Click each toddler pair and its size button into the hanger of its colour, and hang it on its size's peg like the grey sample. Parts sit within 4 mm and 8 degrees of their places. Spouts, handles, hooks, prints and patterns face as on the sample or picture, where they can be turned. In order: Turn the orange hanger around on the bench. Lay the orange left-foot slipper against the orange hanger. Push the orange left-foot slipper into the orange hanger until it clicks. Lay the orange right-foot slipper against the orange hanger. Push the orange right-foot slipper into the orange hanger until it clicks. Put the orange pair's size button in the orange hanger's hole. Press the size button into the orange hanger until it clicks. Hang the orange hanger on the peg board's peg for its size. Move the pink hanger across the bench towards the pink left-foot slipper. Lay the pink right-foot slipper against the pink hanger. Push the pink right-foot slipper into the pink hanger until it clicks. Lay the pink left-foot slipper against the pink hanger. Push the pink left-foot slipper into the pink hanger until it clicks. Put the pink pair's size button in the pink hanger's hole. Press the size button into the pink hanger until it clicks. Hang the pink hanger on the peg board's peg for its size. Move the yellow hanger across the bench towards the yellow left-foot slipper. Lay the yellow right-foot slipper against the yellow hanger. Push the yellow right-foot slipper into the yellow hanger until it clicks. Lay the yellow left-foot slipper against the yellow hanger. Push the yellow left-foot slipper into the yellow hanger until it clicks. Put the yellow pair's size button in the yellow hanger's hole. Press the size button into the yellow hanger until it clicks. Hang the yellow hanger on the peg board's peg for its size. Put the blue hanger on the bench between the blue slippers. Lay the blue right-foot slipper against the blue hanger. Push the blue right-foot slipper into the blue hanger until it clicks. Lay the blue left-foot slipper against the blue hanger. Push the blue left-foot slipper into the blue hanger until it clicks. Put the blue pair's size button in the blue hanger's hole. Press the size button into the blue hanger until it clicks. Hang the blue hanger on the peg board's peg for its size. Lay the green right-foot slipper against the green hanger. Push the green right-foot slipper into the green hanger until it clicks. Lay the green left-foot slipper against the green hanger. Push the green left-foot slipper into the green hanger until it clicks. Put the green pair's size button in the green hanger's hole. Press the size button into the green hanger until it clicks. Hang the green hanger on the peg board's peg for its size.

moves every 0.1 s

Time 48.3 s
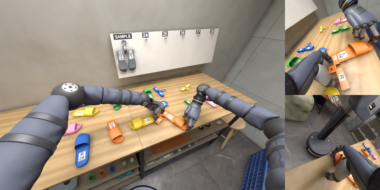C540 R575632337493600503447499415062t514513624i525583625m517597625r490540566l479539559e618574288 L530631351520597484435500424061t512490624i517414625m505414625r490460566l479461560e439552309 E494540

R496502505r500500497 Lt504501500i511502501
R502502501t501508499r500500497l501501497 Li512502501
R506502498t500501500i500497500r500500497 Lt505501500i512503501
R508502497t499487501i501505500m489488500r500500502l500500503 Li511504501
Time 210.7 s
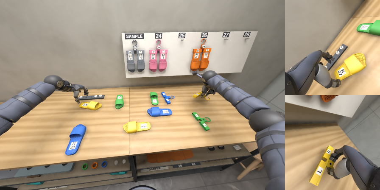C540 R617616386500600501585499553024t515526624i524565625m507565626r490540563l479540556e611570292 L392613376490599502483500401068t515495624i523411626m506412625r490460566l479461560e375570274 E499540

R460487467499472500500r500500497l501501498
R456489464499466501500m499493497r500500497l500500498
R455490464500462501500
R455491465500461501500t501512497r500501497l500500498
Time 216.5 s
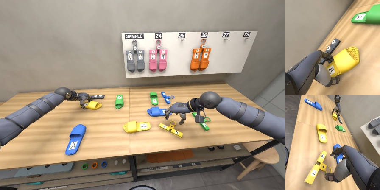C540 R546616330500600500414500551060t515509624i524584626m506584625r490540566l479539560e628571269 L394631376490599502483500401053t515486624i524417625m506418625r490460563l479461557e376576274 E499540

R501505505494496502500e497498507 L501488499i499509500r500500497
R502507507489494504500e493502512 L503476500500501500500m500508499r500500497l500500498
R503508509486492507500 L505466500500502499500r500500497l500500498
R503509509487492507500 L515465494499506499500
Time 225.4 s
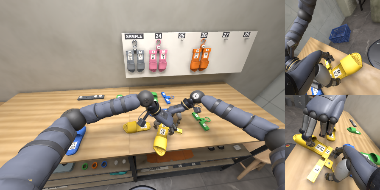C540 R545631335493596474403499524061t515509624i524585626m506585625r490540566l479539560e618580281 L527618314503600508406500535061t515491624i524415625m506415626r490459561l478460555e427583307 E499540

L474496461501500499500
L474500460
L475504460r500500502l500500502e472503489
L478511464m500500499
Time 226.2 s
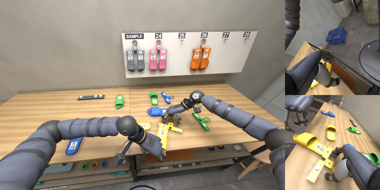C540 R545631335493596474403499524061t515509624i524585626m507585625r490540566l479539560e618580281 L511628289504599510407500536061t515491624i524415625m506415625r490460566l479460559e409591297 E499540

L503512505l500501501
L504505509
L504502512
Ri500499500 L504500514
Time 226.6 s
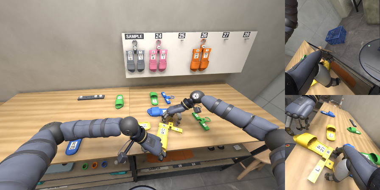C540 R545631335493596474403499524061t515509624i523585626m506585625r490540566l479539560e618580281 L512632292504599509407500536061t515491624i524415625m508415625r490460566l478461560e410592297 E499540

L505500516m499501501
L506500517
L506500519501498500500
Ri505501500 L505500520m495503501
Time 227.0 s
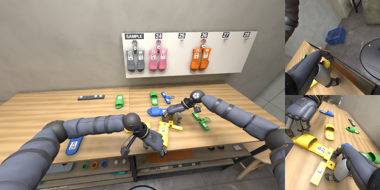C540 R546631337493597475403499526061t515509624i519584625m506585625r490540566l479539560e618580281 L514631296504600508407501538062t515491624i524415625m512412625r490460566l478461560e413592298 E499540

Ri507500500 L505500522m493505501
L505501523
Ri509501500m501500500 L506501525m490510500
Rt501505500i507498501m501497500r500500499l500500499 L505501524i499500500m488513500
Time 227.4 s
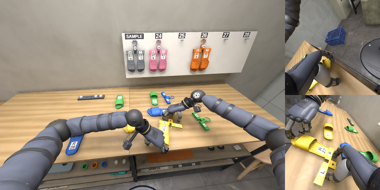C540 R546630338493597476404499528062t513509624i517587625m505586625r490540566l479539560e618580281 L516631300505600507408502540065t515491624i525415625m516407625r490460566l478461560e415591300 E499540

Rt503510500i507495501m501494500r500500497l500500497 L503501521m486516499
Rt504513499i507493501m501492499l501500497 L501500516m485519499
Rr500500497 L499500510m485521499
Rt504506499i508493500m502495499r500500497l501501498 L496501504m484523498
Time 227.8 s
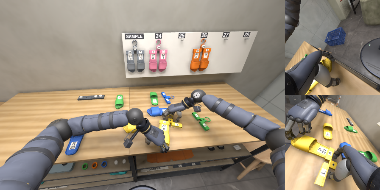C540 R546630338492597476404499528051t512518624i515586625m505583625r490540563l479539557e618580281 L516631300505600507409501541065t515491624i524416625m515406625r490460566l478461560e415591300 E499540

Rt504499500m502498500l501501498 L494501499m485525497
R496503488497495500500t503496501i508496500m502499500r500500497l500500498 L493500497m488524496
Rt501491501i508499501m501501501r500500502l500499502 L494500497m491519496
Rt500491501i506502501m501503501r500500503 L495500496
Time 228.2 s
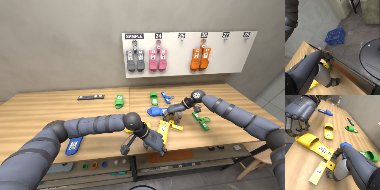C540 R546630337493597476404500527051t515516624i517582625m505581625r490540560l479540555e618580281 L514632295504600508408501539053t514491624i524416625m504429622r490460566l478461560e412592298 E499540

Ri506503500r500500504 L495500494t502500500m495502500
Rt500497500i506503500l500500502 L495500492m496495502
Ri506503501r500500502l500500502 L495500490m497490503
Ri506503501r500500502 L496500490m498488503
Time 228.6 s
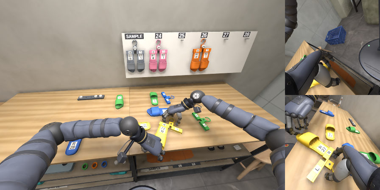C540 R545631336493596474403500525060t515509625i522584625m506584625r490540565l479539558e618580281 L512632291504599510407500537054t515491624i524416625m499429623r490460566l478461560e410593296 E499540

Ri506502501l500500501 L497500494m499488502
Ri505500500 L499500498m501490501
Rm501501500 Lm502492500
Lt499500500m502495500
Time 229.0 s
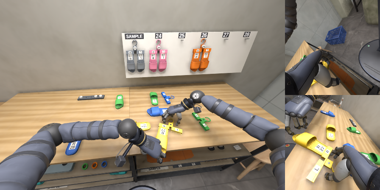C540 R545631335493596474403500524060t515509624i527585626m506584625r490540566l478539559e618580281 L511632289504599510407500536060t516491624i524416625m500415625r490460566l478461560e409593296 E499540

Ri500500499 Lm502497500
Rm500501500 Lm502499500
Ri499500500 Lm502500500
R500498500i498500500 L500497500t500504500i500496500m503497500
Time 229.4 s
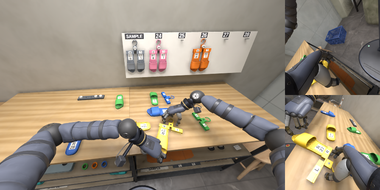C540 R545631335493596474403500524060t515509624i527585625m507584625r490540566l478539559e618580281 L511632289504599510407500536062t515491624i524416625m503413625r490460566l478461560e409593296 E499540

R500491502i497500500 L500490499m503498500
R500482505 L499480498t500503500m502499500e501487507
R501473506i498500500 L498469498500502500500
R502470506e500486506 L496465505500508501500
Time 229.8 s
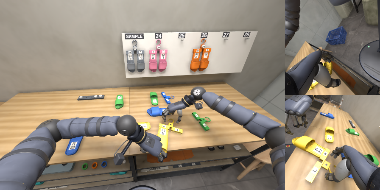C540 R545624337493596474403500524060t515509624i524585625m507585625r490540566l478539559e618578282 L511623289504599510407500536068t515495624i524412625m506411625r490460566l478461560e409588298 E499540

R501475505 L491471523499520501500
R501483504 L488479540499530501500
R500492502 L486488548499535500500
R500498501 L486496548499537500500
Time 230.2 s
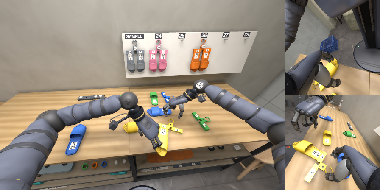C540 R546616338494596473403500524060t515509624i524585625m507585625r490540566l478539559e618574283 L506614303506600507428500569068t515495624i524412625m506411625r490460566l478461560e413580303 E499540

L487504546500537500500
L487508544500535500500
L488511541501530500500
R500500500 L489512535501524500500
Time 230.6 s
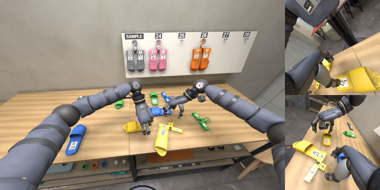C540 R546616338493596473403500524060t515509624i524585625m507585625r490540566l478539559e618574284 L500616322510599502471501596068t515495624i524412625m506411625r490460566l478461560e425577308 E499540

L492510526501516500500e518488507
L494506517501509500500e509486505
L497503508501504500500e504491503
hold
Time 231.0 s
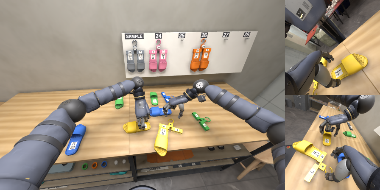C540 R546616338493596473403500524060t515509624i524585625m507585625r490540566l478539559e618574284 L498619330511599500488501599068t515495624i524412625m506411625r490460566l478461560e430573310 E499540

hold
hold
L501509500
L502519500
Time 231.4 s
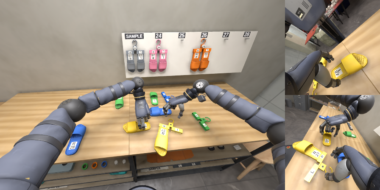C540 R546616338493596473403500524060t515509624i524585625m507585625r490540566l478539559e618574284 L498620330511599501487500599068t515495624i524412625m506411625r490460566l478461560e431573310 E499540

L502524500
L502524500
L501520500
L501513499
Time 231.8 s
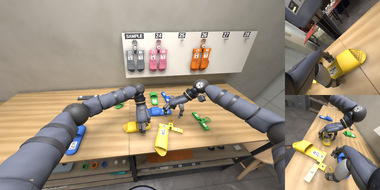C540 R546616338493596473403500524060t515509624i524585625m507585625r490540566l478539559e618574284 L499630330511599501487501599068t515495624i524412625m506411625r490460566l478461560e432578309 E499540

L500506500
hold
hold
Rt500504500i500495500m500496500 Lt500495500i500505500m500504500
Rt500512500i500488500m500488500 Li500506500m500505500
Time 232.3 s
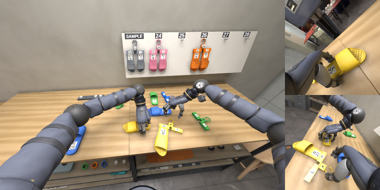C540 R546616338493596473403500524060t515510624i524584625m507585625r490540566l478539559e618574284 L499631330511599501487501599068t515494624i523411625m506411625r490460566l478461560e433579309 E499540

Ri500488500m500488500 Lt500495500m500505500
Rt500511500i500490500m500489500 Lt500495500i500506500m500505500
Rt500502500i500499500m500499500 Lt500495500i500506500m500505500
Rt500501500i500498500m500498500 Lt500501500m500501500
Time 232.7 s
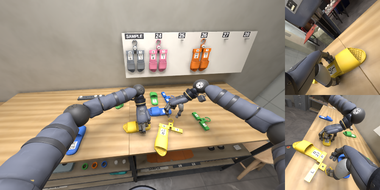C540 R546616338493596473403500524035t515522625i524572625m507572625r490540566l478539559e618574284 L499631330511599501487501599057t515489624i523416625m506418625r490460566l478461560e433579309 E499540

Rt500501500 Lt500501500i500505500m500499500
Rt500506499i500496500m500495499r500501499l501500499 Lt500497500i500502500m500502500
Rt500502500i500499500m500499500r500501500l501500500 Lt501491499i500504500m500504499r500500498l501499498
Rt500507499i500497500m500497500r500500499l500500499 Lt501486499i500506500m500507499r500500497
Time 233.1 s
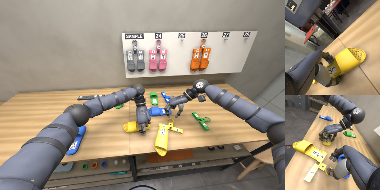C540 R546616338493596473403500524029t515525624i524569625m507569625r490541565l479539559e618574284 L499631330511599501487501599055t515488624i524417625m506418625r490460565l479461559e433579309 E499540

R501500500t500499500i500501500m500501500r500500501l500500501 L499499500i500507500r500500497l501500497
R507503497500499500500i500501500m500501500 L498492500t500487499i500509500m500508499r500500497l501500497
R515506493500498500500i500501500 L498481500m500508499r500500497
R523508490500497500500 L500468499501497500500r500500497l500500498e494483504
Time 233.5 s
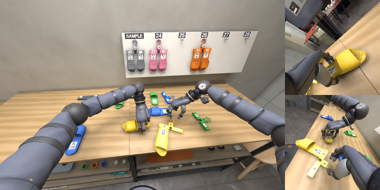C540 R550618336494596473402500522030t515525624i524569625m507569625r490540566l479539560e620574281 L499626330511599501487500599051t515486624i524420626m506421625r490460561l479460556e432577309 E499540

R526509488500496500500 L505460495500493501500r500500497l500500498
R523508489500496500500 L524466486500482501500
R516507492 L543478477499472501500t501488499r500499497l500499498
R508504497 L553488473499465500500t501486498i499507499m500507499l500499498e503501500
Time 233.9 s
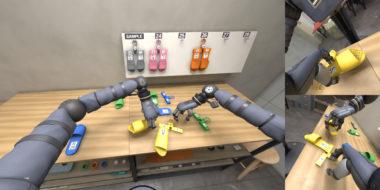C540 R559621332495596473402500518030t515525624i524569625m507569625r490540566l479539560e623574276 L511613323508600504457500590048t515485624i524421626m506422625r491459558l479460553e431573310 E499540

R503501499 L555495472500461500500
L555502471500461500500i499508499m500507499r499499499l500499498
L554508471500462499500
R500500500500499500500 L549512475501468498500
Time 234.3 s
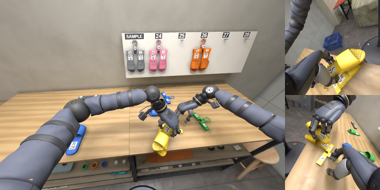C540 R559621332495596473402500517030t515525624i524569625m507569625r490540566l479539560e624574275 L534615312504600508415499553046t515483624i523422625m506423625r490458557l478459551e435574311 E499540

L542512479501475498500r500499499e519499502
L530510484501483498500e518497502
L520507489501490499500
L510504494500495499500
